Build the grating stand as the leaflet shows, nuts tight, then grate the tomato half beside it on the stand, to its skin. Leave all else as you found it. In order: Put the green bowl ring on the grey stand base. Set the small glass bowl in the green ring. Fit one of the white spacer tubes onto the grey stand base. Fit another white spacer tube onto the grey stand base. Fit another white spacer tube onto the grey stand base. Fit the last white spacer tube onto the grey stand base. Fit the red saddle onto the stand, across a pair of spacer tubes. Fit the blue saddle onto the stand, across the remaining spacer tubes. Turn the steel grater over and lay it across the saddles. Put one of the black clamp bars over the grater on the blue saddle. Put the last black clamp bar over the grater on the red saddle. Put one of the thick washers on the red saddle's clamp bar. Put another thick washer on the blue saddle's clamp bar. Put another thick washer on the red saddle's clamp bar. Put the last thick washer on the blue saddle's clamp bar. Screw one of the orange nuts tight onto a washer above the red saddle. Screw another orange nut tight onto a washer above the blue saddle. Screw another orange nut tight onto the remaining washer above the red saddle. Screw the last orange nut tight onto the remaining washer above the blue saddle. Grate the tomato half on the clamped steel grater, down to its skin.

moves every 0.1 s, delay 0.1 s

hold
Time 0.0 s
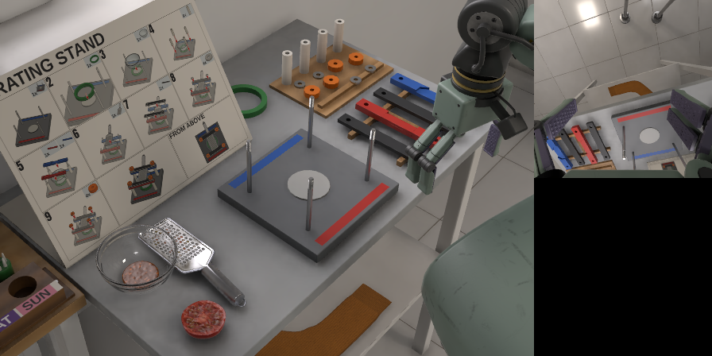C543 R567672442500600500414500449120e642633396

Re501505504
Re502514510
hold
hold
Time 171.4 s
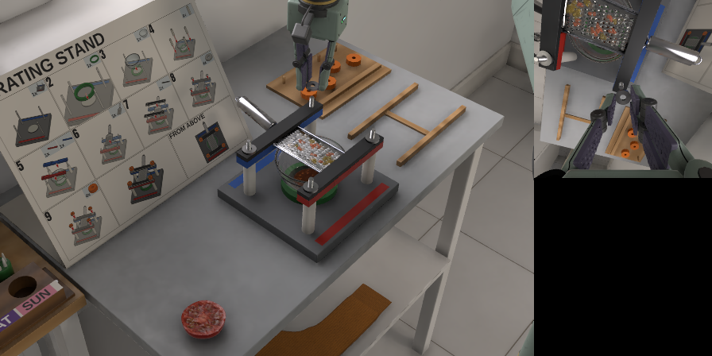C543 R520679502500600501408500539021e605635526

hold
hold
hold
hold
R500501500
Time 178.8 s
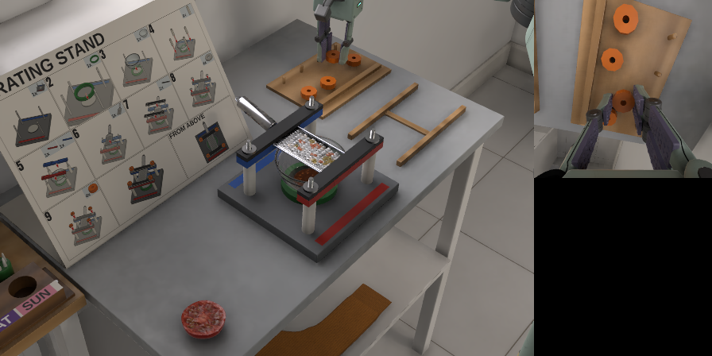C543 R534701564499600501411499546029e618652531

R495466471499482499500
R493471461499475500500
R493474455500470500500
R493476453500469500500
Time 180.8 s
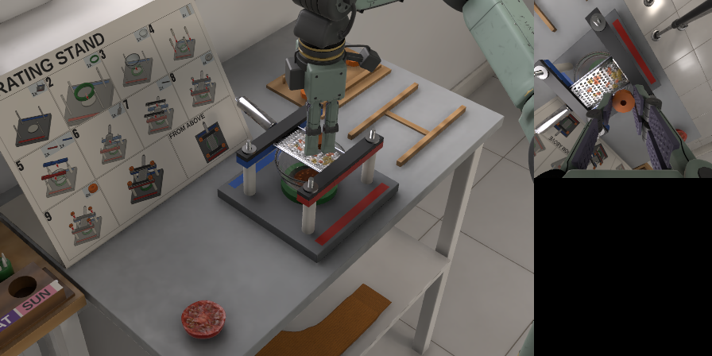C543 R519676460500600501530500405029e579641522

R495501471499481500500
R497506480499487500500
R498510488500492500500
R499508494500496500500
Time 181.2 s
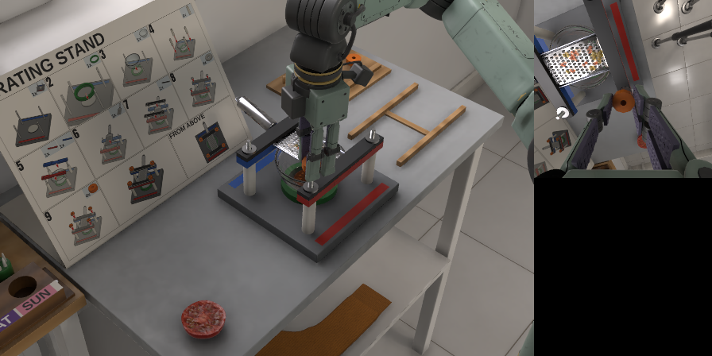C543 R517677451500600500549500413029e572642519

hold
R500501500
hold
hold
hold
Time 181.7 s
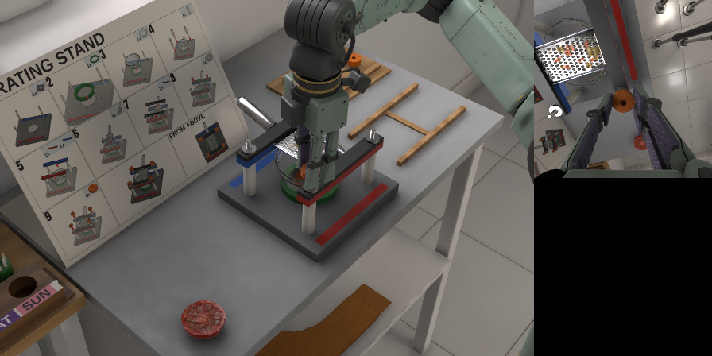C543 R517679450500600500551500414029e570643519

R500501501
R500503501
R500505501
R500505500
R500505500
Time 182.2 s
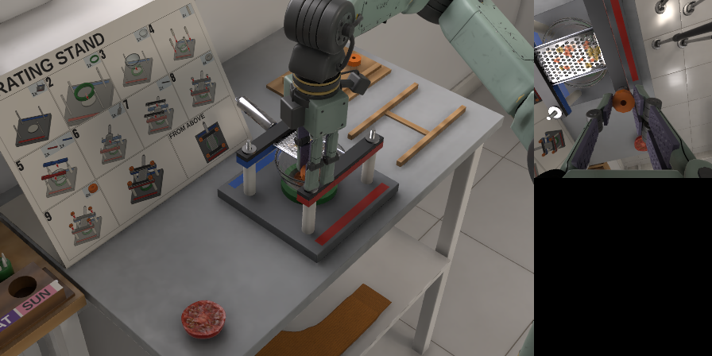C543 R517681451500600500551500414029e570644519

R500506500
R500506500
R500505500
R500504500
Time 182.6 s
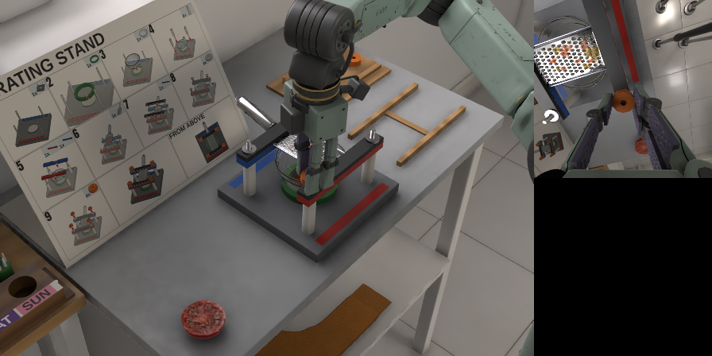C543 R517683451500600500551500414029e570645520

hold
hold
R500502500500524500500
R501503500500549500500
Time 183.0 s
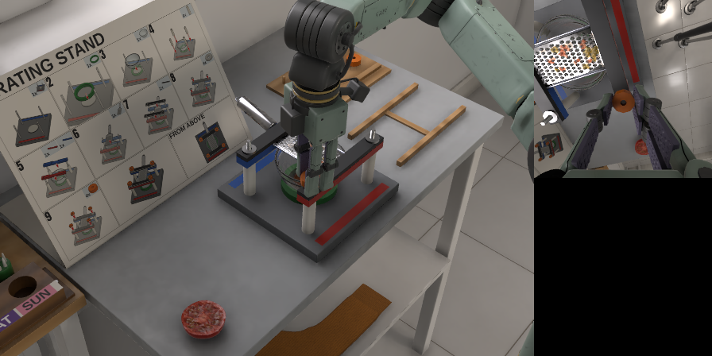C543 R517683451500600500540500408029e571644520

R501503500500560500500e515472497
R500503500500562500500
R500503500500562500500e509482496
R500503500500562500500e504494499
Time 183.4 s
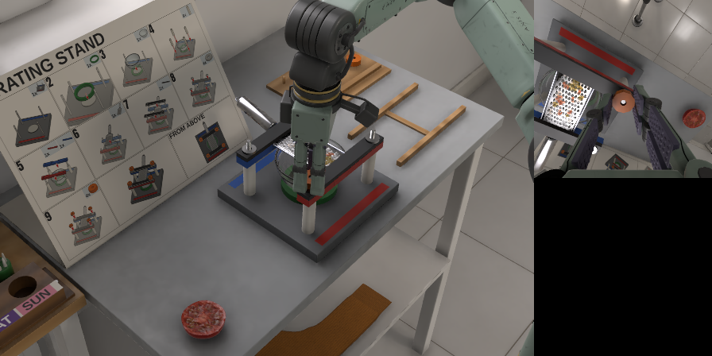C543 R517683451500600500456500410029e576634518

R500503500500562500500e500500500
R500503500500559500500e500500500
R500503500500545500500e498504501
R500503500500530500500
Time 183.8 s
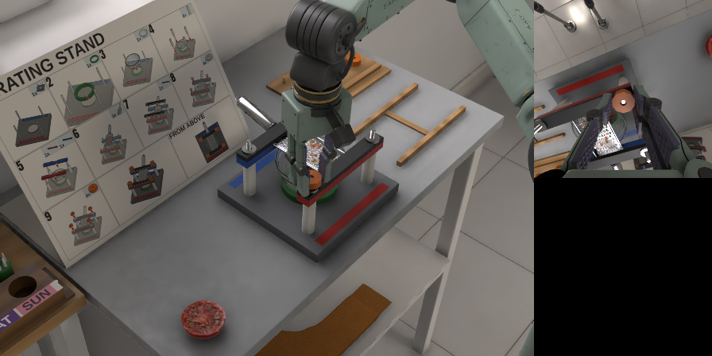C543 R517683450500600500407500463029e577633518

R500503500500522500500
R500503500500521500500e501498499
R500503500500521500500e497508502
R500503500500524500500
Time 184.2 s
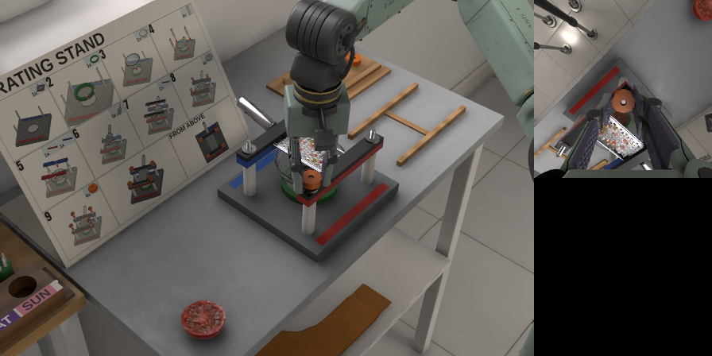C543 R517683450500600500400500499029e576634518

R500503500500537500500e500500500
R500503500500552500500e501498499
R500503500500561500500e498504501
R500503500500562500500e497505501
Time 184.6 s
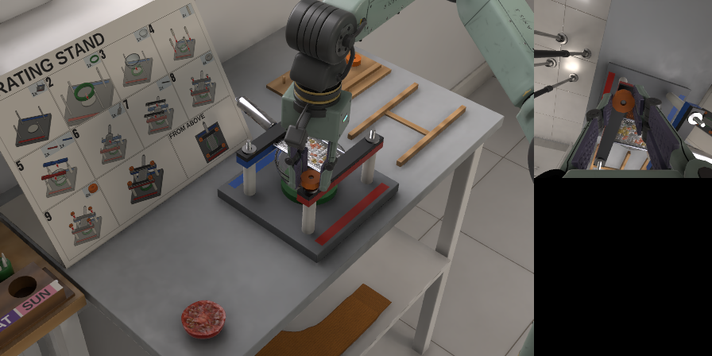C543 R517683450500600500421500561029e576633518

R500503500500562500500e500500500
R500503500500562500500e500500500
R500503500500562500500e499502501
R500503500500562500500e499501500
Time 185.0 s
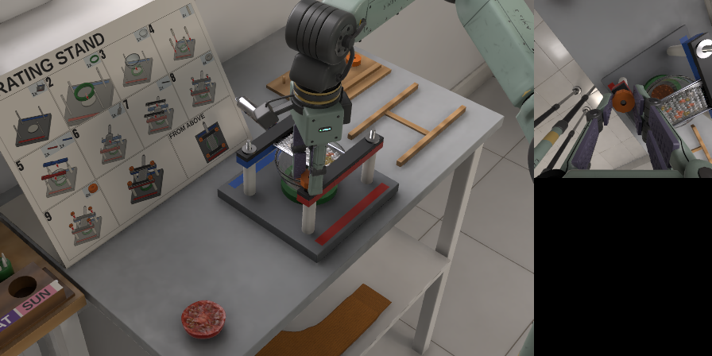C543 R517683450500600500496500600029e576634518

R500503500500563500500e500501500
R500503501500562500500e500501500
R500503501500562500500e500501501
R500503500500563500500e500501501
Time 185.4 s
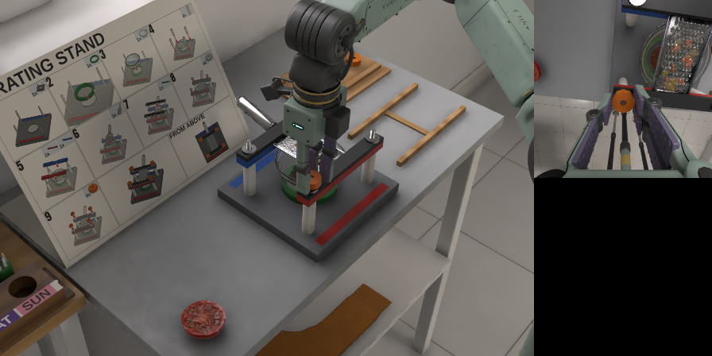C543 R517683450500600500575500566029e576634518

R500503500500562500500e503497500
R500503500500553500511e503496499
R500502500500514500500e497509503
R500501500499469500500
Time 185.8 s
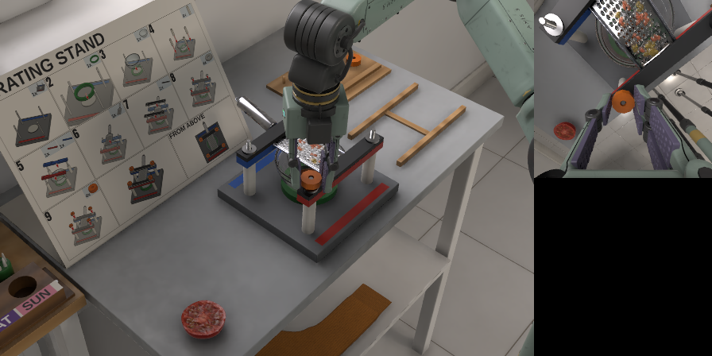C543 R517684450500600500599500510037e576634518

R500499500499444500500
R500500500500438500500e492517503
R500500500501438500500e494510501
R500500500500438500500e499501500
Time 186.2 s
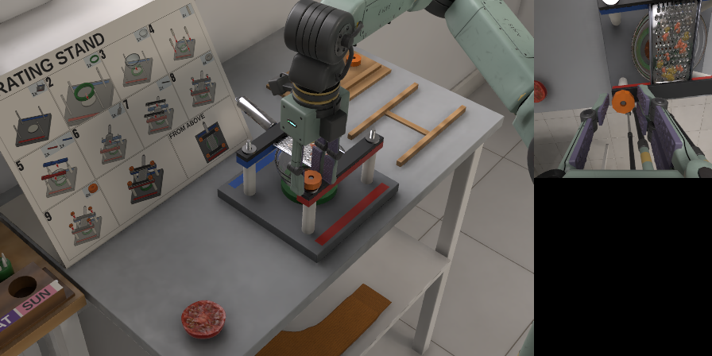C543 R517684450500600500559500581040e572642520

R500500500500438500500e499502500
R500500500500438500500e501499500
R500500500500440500500e500500500
R500500500500439500500e500501501
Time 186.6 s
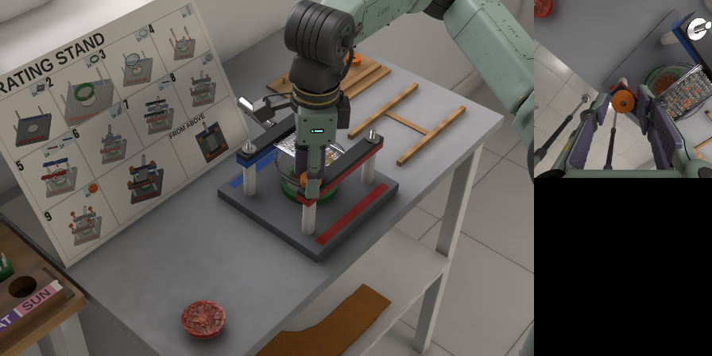C543 R517684450500600500474500597040e572642519

R500500500500439500500e501498500
R500500500500438500500e500502501
R500500500500438500500e501499500
R500500500500439500500e500500500
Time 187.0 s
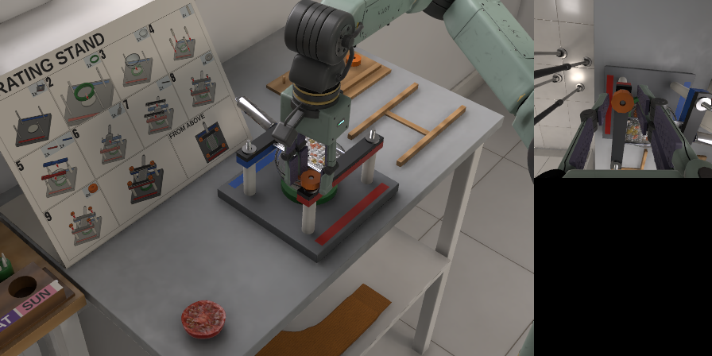C543 R517684450500600500409500542040e572642519

R500500500500438500500e500500500
R500500500500438500500e500500500
R500501500500439500500e500502501
R501500500500438500500e501499500
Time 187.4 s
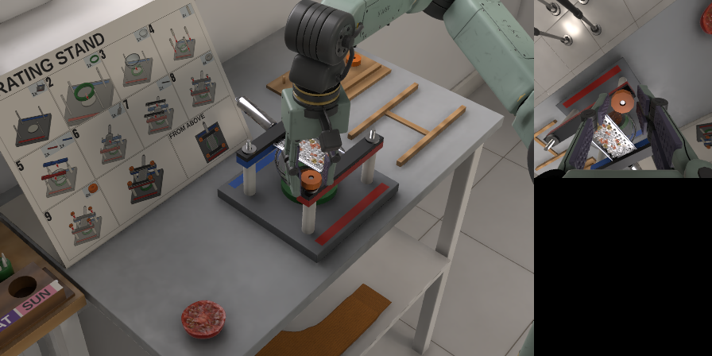C543 R517684450500600500411500455040e572642520

R500500500500440500500e499502500
R500500500500440500500e500500500
R500500500500439500500e500499500
R500500500500439500500e500500500
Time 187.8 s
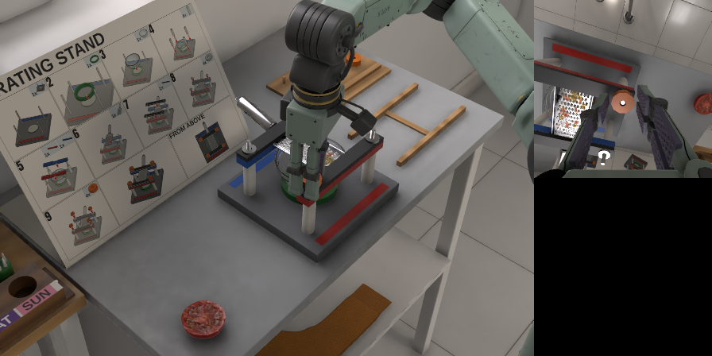C543 R517684450500600500477500403040e572642520

R500500500500439500500e500500500
R500500500500447500481e500500500
R500500500500488500500
R500500500500533500500
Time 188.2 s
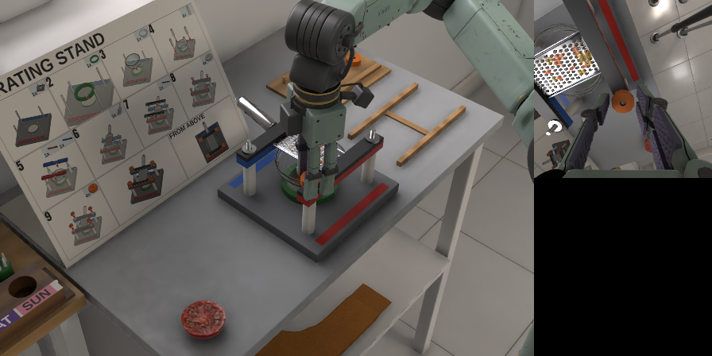C543 R517684450500600500538500407034e572642520

R500500500500557500500
R501500500500561500500e509481496
R501500499500561500500e506486496
R500500499500561500500e502496499
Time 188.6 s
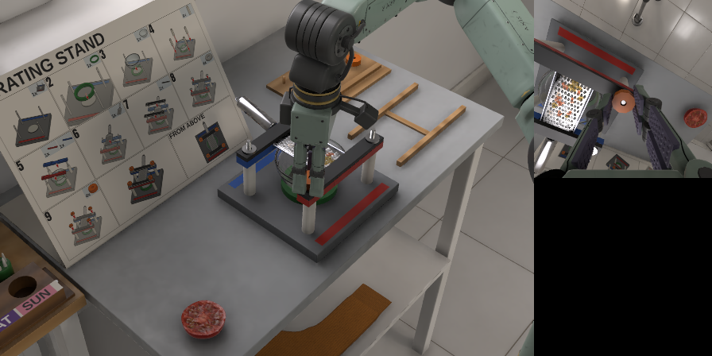C543 R517684451500600500456500410029e576634518

R500500499500561500500e499500500
R500500499500561500500e499501500
R500500499500561500500e498503501
R500500499500561500500e500500500
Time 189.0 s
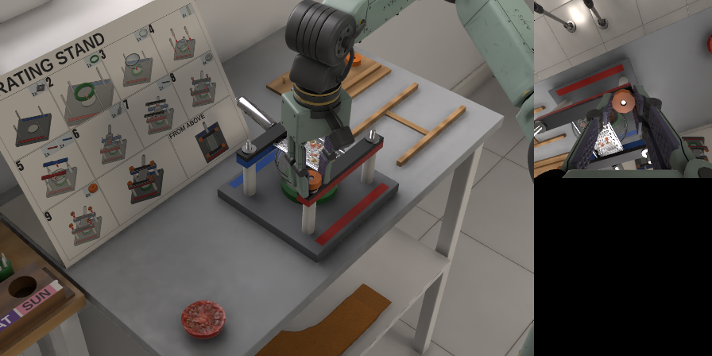C543 R517684451500600500403500477029e576634518

R500500499500562500500e500499500
R499500500500562500500e499503501
R499500500500560500500e501499500
R499500500500561500500e501499500
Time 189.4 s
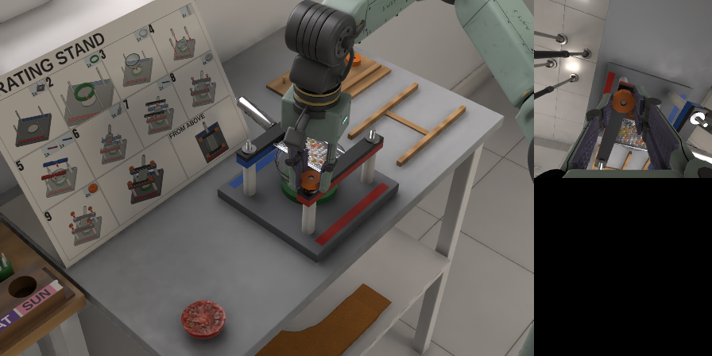C543 R517684450500600500421500561029e576634518

R499500500500562500500e499503501
R499500500500562500500e501499501
R499500500500560500500e500499500
R499500501500561500500e500502501
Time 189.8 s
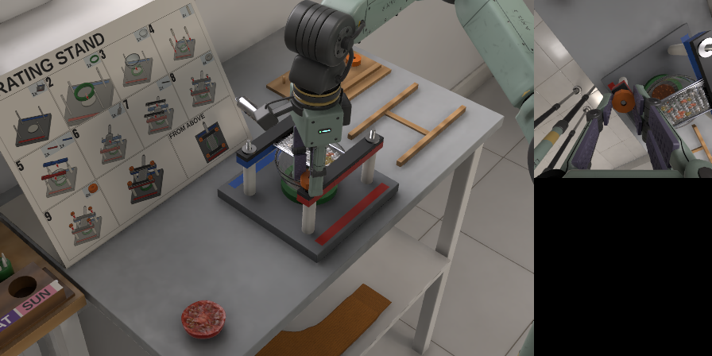C543 R517684450500600500496500600029e576634518

R500500501500562500500e501499500
R500500501500562500500e501500500
R500500501500561500500e500502501
R500500501500562500500e500500500
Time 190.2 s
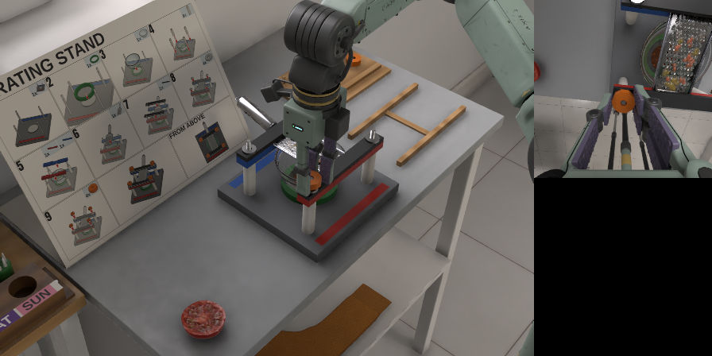C543 R517684450500600500575500566029e576634518

R500500501500561500500e500500500
R500500501501558500500e502496499
R501500501501537500500
R501500501500515500500
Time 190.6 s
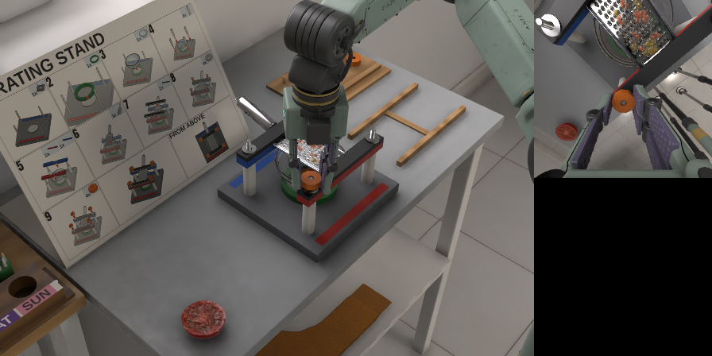C543 R517684450500600500600500500029e576634518

hold
hold
R500500500500500500500
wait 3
R501500500501475500511
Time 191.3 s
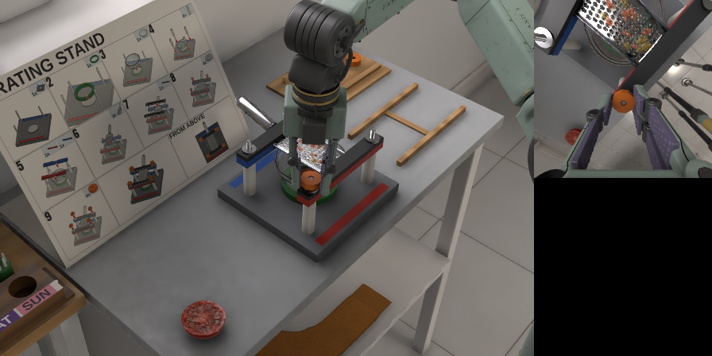C543 R517684450500600499600500494029e577632518

R501500501501450500500
R501500501500438500500e487530506
R500500500500438500500e491521504
R500500499500439500500e494511501
